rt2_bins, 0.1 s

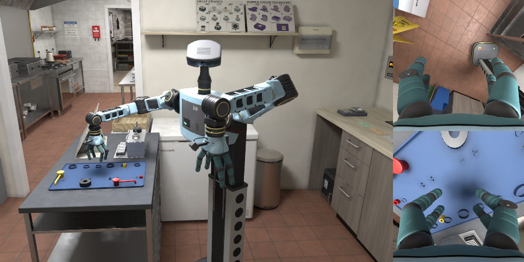R 446 -464 114, 0 1 -100, 56 -83 -1, 58, tips 19 -37 131, 19 37 131, -19 37 131, -19 -37 131. L 345 478 367, 0 0 -100, 0 -100 0, 112, tips 19 66 131, 19 -66 131, -19 -66 131, -19 66 131. Base. Camera 916 1228 820, -53 -79 -31, -83 55 1

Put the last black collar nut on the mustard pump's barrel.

0 142 139 122 129 128 154 122 128 128 128 128 128 128 128 128 128 128 128 128 128 128 128 128 128 128 0 128 128 128 128 128 128 128 128 128 128 128 128 128 128 128
